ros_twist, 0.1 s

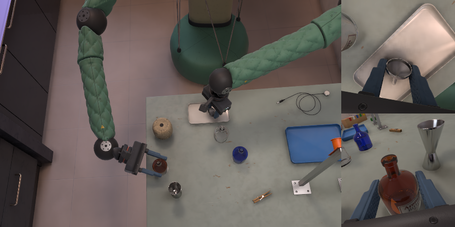R 1066 -149 839, 20 94 -27, 98 -20 0, 54. L 831 31 824, 8 -11 -99, -76 -64 1, 36. Camera 1368 11 1998, -40 -11 -91, -8 99 -9

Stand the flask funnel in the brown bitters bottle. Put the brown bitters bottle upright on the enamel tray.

right_twist: {linear: {x: -0.012, y: 0.018, z: 0.095}, angular: {x: 0.00, y: 0.00, z: 0.00}}
right_gripper: {position: 0.044}
left_twist: {linear: {x: 0.004, y: 0.003, z: 0.118}, angular: {x: -0.03, y: -0.02, z: -0.03}}
left_gripper: {position: 0.027}
